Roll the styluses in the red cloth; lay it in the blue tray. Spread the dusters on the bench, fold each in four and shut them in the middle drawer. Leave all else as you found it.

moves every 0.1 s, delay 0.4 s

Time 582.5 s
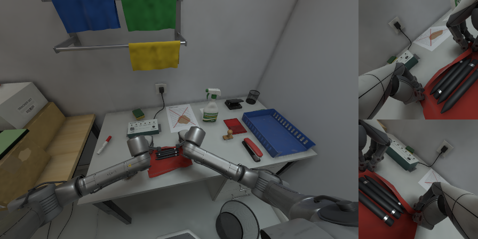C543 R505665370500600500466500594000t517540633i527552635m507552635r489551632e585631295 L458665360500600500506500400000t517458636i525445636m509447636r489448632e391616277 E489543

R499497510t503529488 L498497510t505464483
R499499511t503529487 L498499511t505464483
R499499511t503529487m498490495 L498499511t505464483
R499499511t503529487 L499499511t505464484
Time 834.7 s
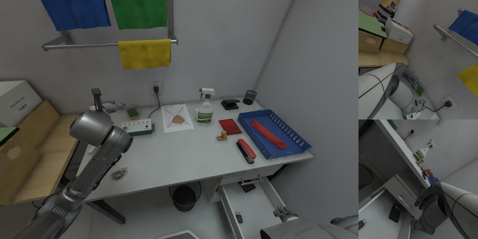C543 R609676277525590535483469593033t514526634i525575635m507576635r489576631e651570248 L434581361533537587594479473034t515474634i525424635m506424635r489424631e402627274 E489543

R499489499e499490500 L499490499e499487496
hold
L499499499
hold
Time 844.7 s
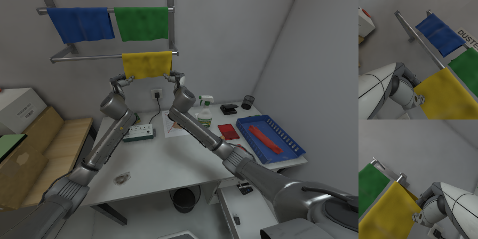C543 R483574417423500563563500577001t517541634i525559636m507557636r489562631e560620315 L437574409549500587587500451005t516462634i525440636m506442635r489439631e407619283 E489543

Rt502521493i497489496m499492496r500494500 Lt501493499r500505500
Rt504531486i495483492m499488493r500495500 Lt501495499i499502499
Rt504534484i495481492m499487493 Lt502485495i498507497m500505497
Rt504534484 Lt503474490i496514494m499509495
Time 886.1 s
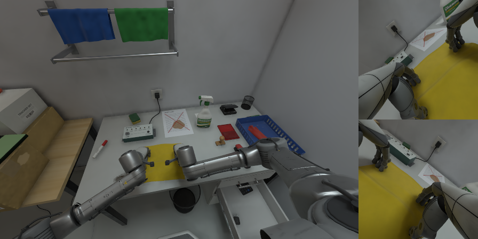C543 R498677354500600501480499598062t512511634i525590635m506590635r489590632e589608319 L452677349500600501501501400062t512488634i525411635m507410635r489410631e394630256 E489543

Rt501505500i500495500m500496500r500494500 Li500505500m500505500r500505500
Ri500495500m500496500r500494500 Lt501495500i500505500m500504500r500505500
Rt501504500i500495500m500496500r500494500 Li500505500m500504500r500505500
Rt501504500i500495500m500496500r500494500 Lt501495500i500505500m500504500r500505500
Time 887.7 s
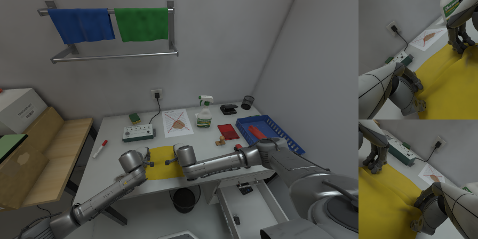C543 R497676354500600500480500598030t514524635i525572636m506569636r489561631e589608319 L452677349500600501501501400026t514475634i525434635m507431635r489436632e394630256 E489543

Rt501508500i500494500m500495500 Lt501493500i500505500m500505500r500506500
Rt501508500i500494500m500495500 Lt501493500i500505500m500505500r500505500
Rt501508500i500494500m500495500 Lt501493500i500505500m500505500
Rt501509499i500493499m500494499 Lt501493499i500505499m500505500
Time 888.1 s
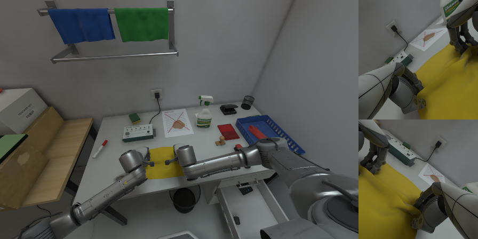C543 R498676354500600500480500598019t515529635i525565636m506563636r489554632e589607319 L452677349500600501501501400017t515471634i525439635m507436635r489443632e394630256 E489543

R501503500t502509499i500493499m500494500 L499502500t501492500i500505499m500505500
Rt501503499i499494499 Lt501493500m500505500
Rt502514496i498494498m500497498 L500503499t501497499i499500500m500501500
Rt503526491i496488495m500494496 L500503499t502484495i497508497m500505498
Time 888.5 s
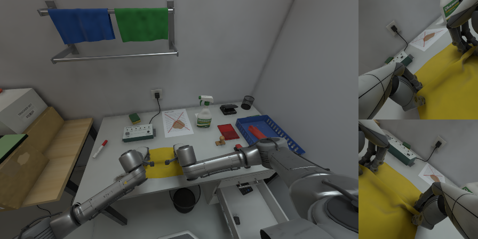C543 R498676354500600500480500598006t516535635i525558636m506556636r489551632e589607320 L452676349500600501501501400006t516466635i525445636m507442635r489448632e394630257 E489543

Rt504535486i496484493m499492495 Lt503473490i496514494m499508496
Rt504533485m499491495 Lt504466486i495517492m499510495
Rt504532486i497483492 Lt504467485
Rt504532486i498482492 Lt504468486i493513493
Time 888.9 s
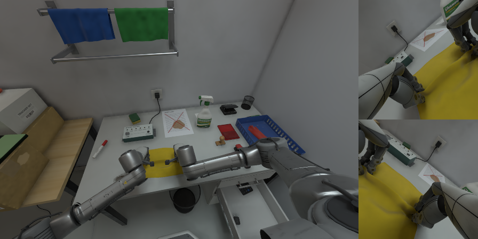C543 R498676354500600500480500598000t517539635i525553635m507553636r489551632e590607319 L452676349500600501501501400000t516463635i525448635m507446636r489449632e394630256 E489543

Rt504532486m499491495 Lt504468486i494515493
R501503499t504532486i496483492m499490495 Lt504469486
Rt504532486 Lt504470486i495518491
Rt504531486 Lt504469486
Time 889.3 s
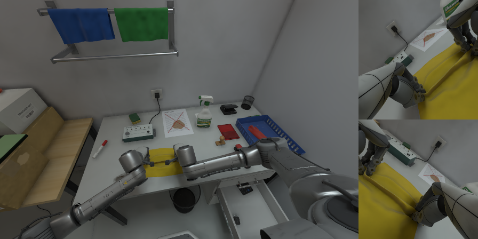C543 R498676354500600500480500598000t517541635i524554636m507554635r489551632e590607319 L452676349500600501501501400000t517460634i526449635m507447635r489449632e394630256 E489543

Rt504531486 Lt504469486
Rt504531486 Lt504470486i494517492
Rt504531486 Lt504470486
Rt504531486 Lt504470486
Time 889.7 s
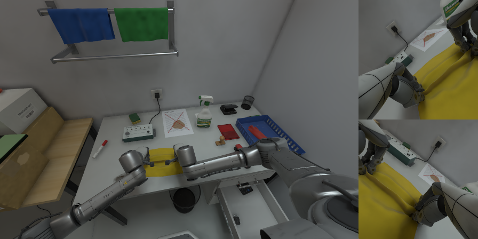C543 R498676354500600500480500598000t517542635i525554636m507554636r489551632e590607319 L452676349500600501501501400000t517459634i526448635m507447635r489449632e394631256 E489543

Rt504531486 Lt504470486
Rt504531486 Lt503470486
Rt504531486 Lt503470486
Rt504531486 Lt503470486
R501499500t504531486 L499498499t503470486
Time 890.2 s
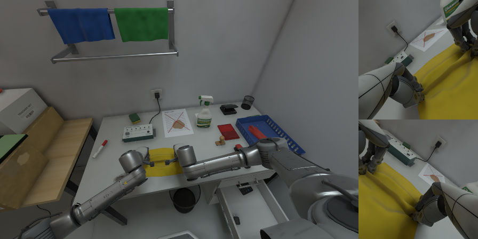C543 R498676354500600500480500598000t517542635i525554636m507554636r489551632e590607319 L452676349500600501501501400000t517458634i525447635m507447635r489449632e394630256 E489543

R501494500t504531486 L499493499t503470486
R501489500t504531486 L499489499499500500500t503470486
R501486499t504531486 L499486499t503470486
R501486499t504531486 L499486499t503470486
R500486499t504531486 L499486499t503470486
R500485501501500500500t504531486 L499486500t503470486
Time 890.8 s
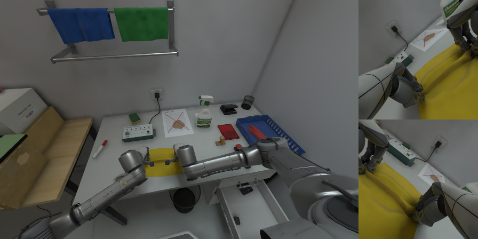C543 R498676354500600500480500598000t517542635i525554636m507554636r489551632e590607319 L452675349500600501501501400000t517458634i525447635m507447635r489449632e394630256 E489543

R500484503t504531486 L499484502501500501500t503470486
R500483504502500500500t504531486e501490507 L499483503502499501500t503470486
R500483504502500500500t504531486 L499483504502499500500t503470486
R500483504502499500500t504531486 L499483503502499500500t503470486
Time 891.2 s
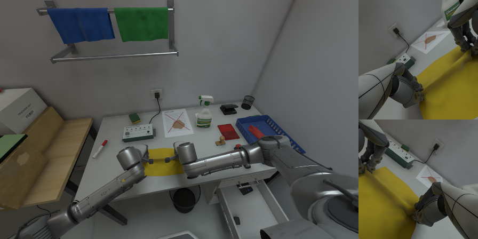C543 R498670354500600500480500598000t517542635i525554636m507554636r489551632e591605320 L452670349500600500501500400000t517458634i525447635m507447635r489449632e393629257 E489543

R500483504502499500500t504531486 L499482503502500500500t503470486
R500483504502499501500t504531486 L499483503502500500500t503470486
R500483504502500501500t504531486 L499483503502499500500t503470486e497494508
R500483504502500500500t504531486 L499483503502499501500t503470486
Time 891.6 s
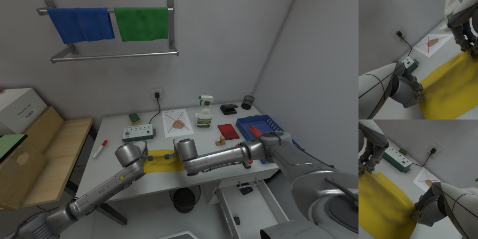C543 R498664355500600503480497598000t517542635i525554636m507554636r489551632e591602322 L451664350500600502502502400000t517458634i525447635m507447635r489449632e392628259 E489543

R500482504503499500500t504531486 L499482503502500501500t503470486
R500483504t504531486 L498483502502500500500t503470486
R500483504502499500500t504531486e501489506 L499483502502499500500t503470486
R499483504502500500500t504531486e501490506 L499483503502499500500t503470486
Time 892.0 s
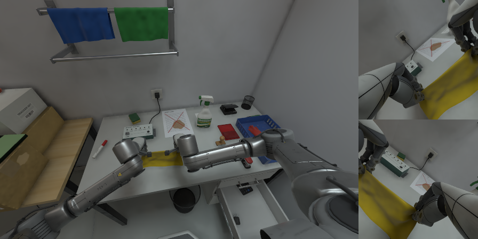C543 R498657357499600505479495598000t517542635i525554636m507554636r489551632e592599323 L451657352500600505503505400000t517458634i525447635m507447635r489449632e391626261 E489543

R500483504502500501500t504531486e501491505 L499483503502500500500t503470486
R500489502t504531486 L499489502502500500500t503470486
R500494501t504531486 Lt503470486
Rt504531486 Lt503470486
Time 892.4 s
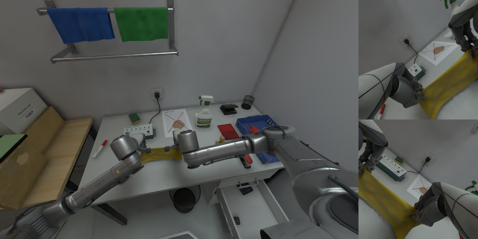C543 R497650359498600508478492597000t517542635i525554636m507554636r489551632e593596325 L451650353500600508504508400000t517458634i525447635m507447635r489449632e391624263 E489543

Rt504531486 Lt503470486
R501500499t504531486 Lt503470486
Rt504531486 Lt503470486
Rt504531486 Lt503470486
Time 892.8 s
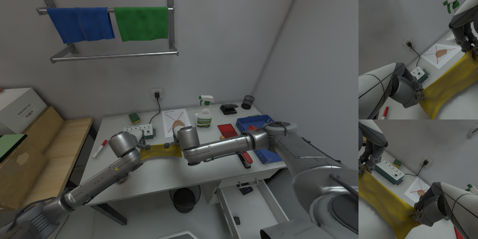C543 R497645361498599510478490597000t517542635i525554636m507554636r489551632e593593326 L450645355500599510504510401000t517458634i525447635m507447635r489449632e390623265 E489543

Rt504531486 Lt503470486
Rt504531486 Lt503470486
Rt504531486 Lt503470486
Rt504531486 Lt503470486
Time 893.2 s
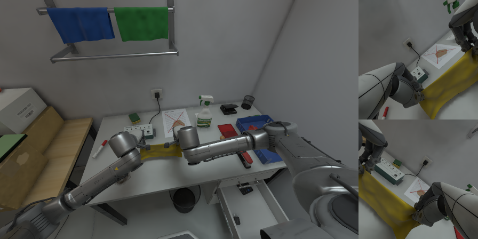C543 R497645361498599510478490597000t517542635i525554636m507554636r489551632e593593326 L450645355500599510504510401000t517458634i525447635m507447635r489449632e390623265 E489543

Rt504531486 Lt503470486
Rt504531486 Lt503470486
Rt504531486 Lt503470486
Rt504531486 Lt503470486
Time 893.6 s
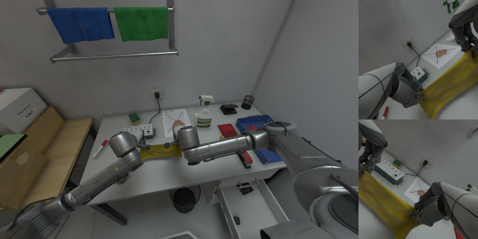C543 R497645361498599510478490597000t517542635i525554636m507554636r489551632e593593326 L450645355500599510504510401000t517458634i525447635m507447635r489449632e390623265 E489543

Rt504531486 Lt503470486
Rt504531486 Lt503470486
Rt504531486 Lt503470486
Rt504531486 Lt503470486
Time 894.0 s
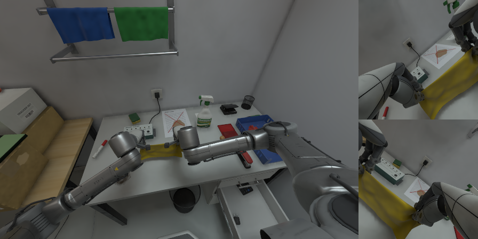C543 R497645361498599510478490597000t517542635i525554636m507554636r489551632e593593326 L450645355500599510504510401000t517458634i525447635m507447635r489449632e390623265 E489543

Rt504531486 Lt503470486
Rt504531486 Lt503470486
Rt504531486 Lt503470486
Rt504531486 Lt503470486
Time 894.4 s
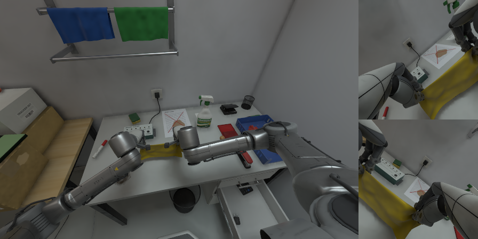C543 R497645361498599510478490597000t517542635i525554636m507554636r489551632e593593326 L450645355500599510504510401000t517458634i525447635m507447635r489449632e390623265 E489543

R500500502502500500500t504531486 L499500502501500500500t503470486
R498501509505499501500t504531486 L497501509505500501500t503470486
R497502515507499502500t504531486 L496502515508499501500t503470486
R497502518508499502500t504531486 L496503516509499501500t503470486
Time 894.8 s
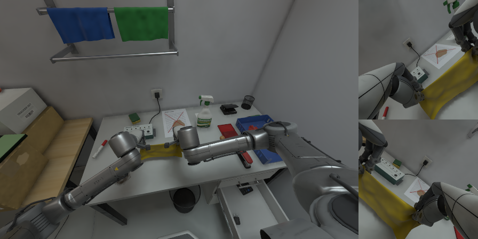C543 R497645361498599510478490597000t517542635i525554636m507554636r489551632e593593326 L450645355500599510504510401000t517458634i525447635m507447635r489449632e390623265 E489543

R497502519509500502500t504531486 L496503517509499500500t503470486
R497502519509499502500t504531486e497504499 L496503517509500500500t503470486
R497503518509499502500t504531486e498503499 L496503517509500500500t503470486
R497503518509499503500t504531486e497504498 L496503517509499501500t503470486
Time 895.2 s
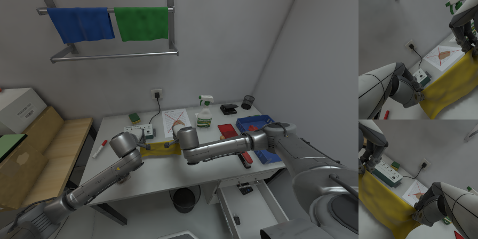C543 R496646366496599517477483596000t517542635i525554636m507554636r489551632e593594326 L449646359499599517505517402000t517458634i525447635m507447635r489449632e391624265 E489543

R498505513509500503500t504531486 L497505512509499501500t503470486
R501509501507500502500t504531486 L499509500507500500500t503470486
R502514490506500501500t504531486 L501513490506500500500t503470486
R503515486505500502500t504531486 L502515485506500500500t503470486
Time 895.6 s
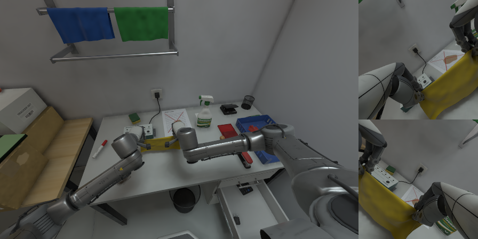C543 R495647374494596528477471593000t517542635i525554636m507554636r489551632e592596326 L448647367499596528505528404000t517458634i525447635m507447635r489449632e392625264 E489543

R503514484505500502500t504531486 L502514484505500500500t503470486e501510481
R504510482504500501500t504531486 L503511482504500500500t503470486
R504508480503500500500t504531486e504508492 L503508480503500501500t503470486
R504507479502500501500t504531486e504507492 L504507478503500501500t503470486
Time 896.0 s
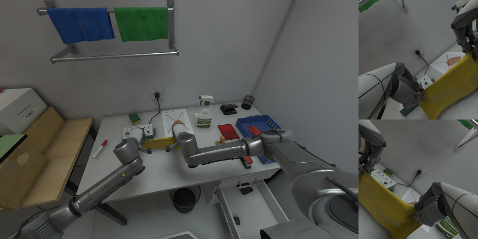C543 R494651375491593537478462590000t517542635i525554636m507554636r489551632e592600323 L448651367498593537506537407000t517458634i525447636m507447635r489449632e394628259 E489543

R504506479503500501500t504531486e505508491 L504506478t503470486
R505507478t504531486 L504507479502500500500t503470486
R504507479502500500500t504531486 L503508480502500500500t503470486
R503508481502500500500t504531486 L503508481502500500500t503470486
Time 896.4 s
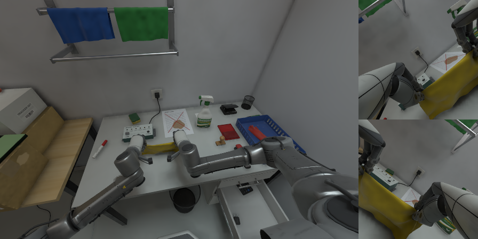C543 R496655368490590541478457588000t517542635i525554636m507554636r489551632e593606318 L449655360497591542505542410000t517458634i525447635m507447635r489449632e394632251 E489543

R503508482t504531486 L503508482502500500500t503470486
R504509483502499501500t504531486 L503509482502500500500t503470486
R504509483t504531486e503506493 L503510482502500500500t503470486e500503484
R504509484502500500500t504531486 L503509483t503470486e499502485
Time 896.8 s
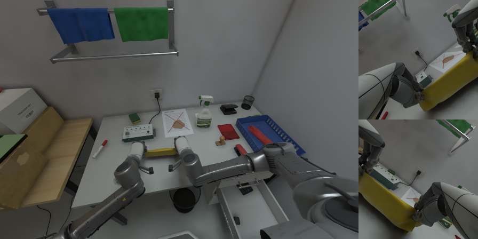C543 R497658360489589544479454586000t517542635i525554636m507554636r489551632e595609314 L450658353497589545505545411000t517458634i525447636m507447635r489449632e395635243 E489543

R503506487t504531486 L502507487501500500500t503470486
R501503492t504531486 L501504492t503470486
Rt504531486 Lt503470486
Rt504531486 Lt503470486
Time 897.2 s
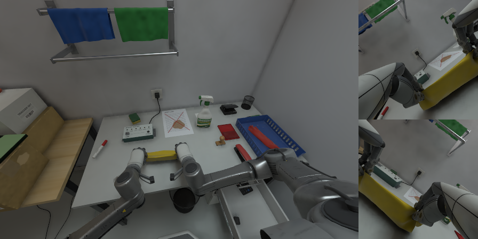C543 R498662353488588546478452585000t517542635i525554636m507554636r489551632e596613310 L452662346497588547506547412000t517458634i525447636m507447635r489449632e396637236 E489543

Rt504531486 Lt503470486
Rt504531486 Lt503470486
R501499499t504531486 Lt503470486
R501501497501500501500t504531486 L500500497501501500500t503470486
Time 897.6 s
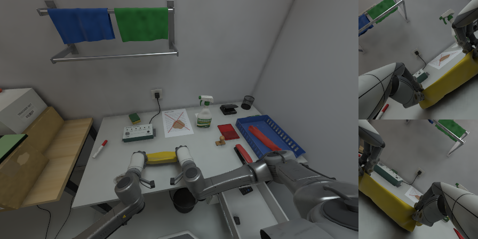C543 R499663351489587547479452585000t517542635i525554636m507554636r489551632e596615309 L452663343497588548506548412000t517458634i525447636m507447635r489449632e396638232 E489543

R502505491502500501500t504531486 L501504491502501500500t503470486
R503508486503500501500t504531486 L502508486503500501500t503470486
R503509484503500501500t504531486 L503510484504499501500t503470486
R503509485503500501500t504531486 L503510485504500500500t503470486
R503510485503500501500t504531486e500507492 L502511485503500500500t503470486
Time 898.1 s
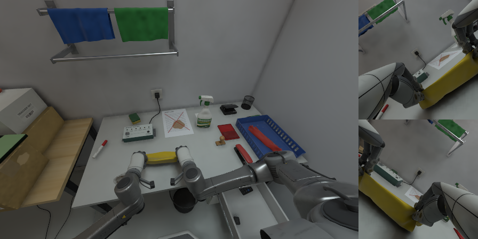C543 R499664350488587548479451584000t517542635i525554636m507554636r489551632e597615308 L452664343498588548505548413000t517458634i525447636m507447635r489449632e396638231 E489543

R503509485503500501500t504531486e500506493 L502509485503500500500t503470486
R503508485503500500500t504531486 L502507486503500500500t503470486
R503506486503500500500t504531486 L502507485503500500500t503470486
R503505487503500501500t504531486 L502506486503500500500t503470486
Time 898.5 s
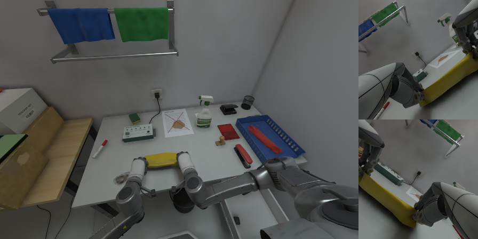C543 R500668345487585551480447582000t517542635i525554636m507554636r489551632e597618304 L453668337497585553505553415000t517458634i525447636m507447635r489449632e398639224 E489543

R503506486502500501500t504531486 L502506486t503470486e499499489
R503506486502500501500t504531486 L502506487502500500500t503470486
R502505489502500500500t504531486 L501505488502500500500t503470486
Rt504531486 L501503493t503470486
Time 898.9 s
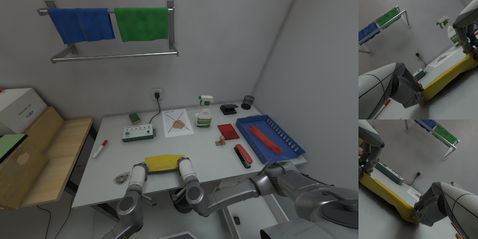C543 R501671339487583555480444580000t517542635i525554636m507554636r489551632e597621301 L454671332496583556505556417000t517458634i525447635m507447635r489449632e400640218 E489543

R501500498t504531486 Lt503470486
Rt504531486 Lt503470486
Rt504531486 Lt503470486
R500499499t503528487i496485493m499492495r500502500 Lt503473488i496516492m499507496r500498500
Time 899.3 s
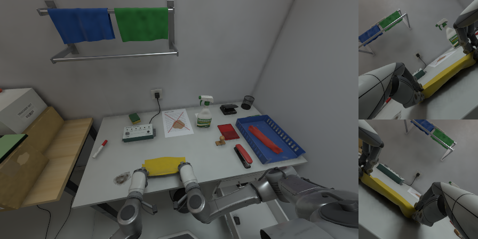C543 R502673335486581557480441578000t517542635i525554636m507554636r489551632e597624297 L455673327497581558505558419000t517458634i525447635m507447635r489449632e400640213 E489543

Rt501513494i499500499m500503498r500510501 Lt501488495i499502499m500496499r500490501
Rt498492499i502514500m500518501r500516501 Lt498508499i501486500m500483500r500484500
R501499499t497483500i503518500m500521500r500518500 Lt497517500i500481500m500479500r500482500
Rt497479501i502517500m500517500 Lt497520501i499481499m500482500r500489499
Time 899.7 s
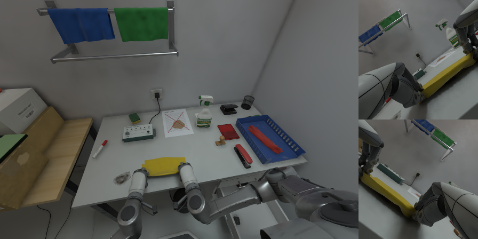C543 R502673334486581557480441579000t517542635i525554636m507554636r489551632e597624297 L455673327497581558505558419000t517458634i525447636m507447635r489449632e400640212 E489543

Rt498488501i501510500r500508499 Lt498512501i500488499m500491500r500491499
Rt499497500m500502500r500506500 Lt499503501i500496500r500494500
Rr500504500
hold
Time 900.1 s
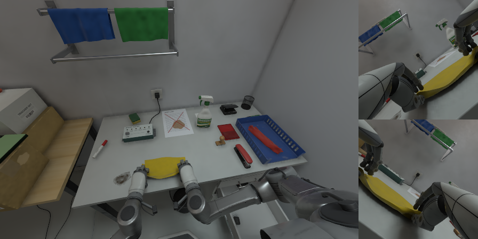C543 R502673334486581557480441578022t516532634i524570636m506572635r489569632e597624297 L455673327497581558505558419021t516468633i525431636m506429635r489431632e400640212 E489543

hold
L500500499
R500500499 L500500498
Lt500501500
R500500498
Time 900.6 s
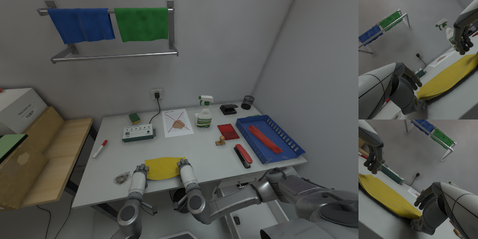C543 R502673334486581557480441579034t515526634i525576636m506576635r489576632e598624297 L455673327497581558505558419034t514474635i525424636m507424635r489424632e400640213 E489543

R500499498 L501499498t500502499
R500499497 L501499497
R501499496 L501499496
R501500495 L501499495
R501500496 Lt500499501
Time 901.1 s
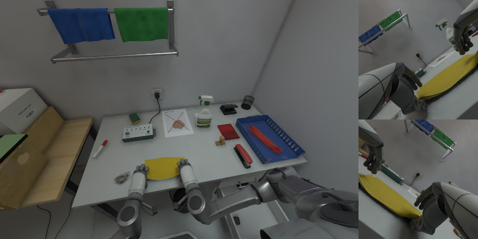C543 R502673334486581557480441579033t515527634i525576636m506576635r489576632e598624297 L455673327497581558505558419033t515473634i525424636m507424635r489424632e400640212 E489543

L500499498
hold
R500499499
hold
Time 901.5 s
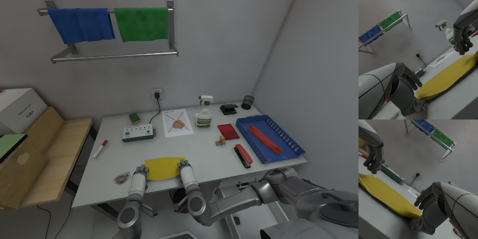C543 R503673333486581557480441578033t515526634i525576636m506576635r489576632e598624296 L456673325497581558505558419035t514475634i525424636m507424635r489424632e400640211 E489543

R500498498e500498503 L500498497
R501495495499500500500e501498503 L501496494
R501493492 L502494492499500500500
R502492490499500500500 L502492491498500500500
R502493490499500500500 L502492490498500500500
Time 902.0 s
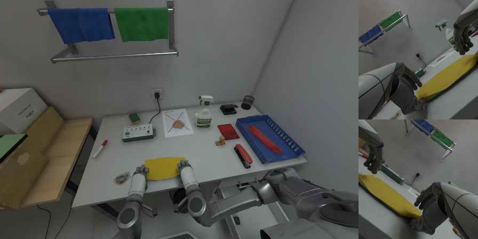C543 R503673332486581557480441579033t515526634i525576636m506576635r489576632e598624296 L456673325497581558505558419034t514474635i525424636m507424635r489424632e400640211 E489543

R502493491498500499500 L502492490
R501494493 L501494492499500500500
R501496496
hold
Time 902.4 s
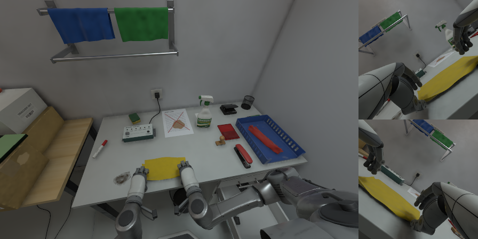C543 R503670329486582556480442579034t514526634i525576636m506576635r489576632e599624296 L456670322497582557505557418034t514474635i525424636m507424635r489424632e400639209 E489543

R500499499
R500499499
hold
R500498499t500499500i500501500m500501500r500501500 L500497499
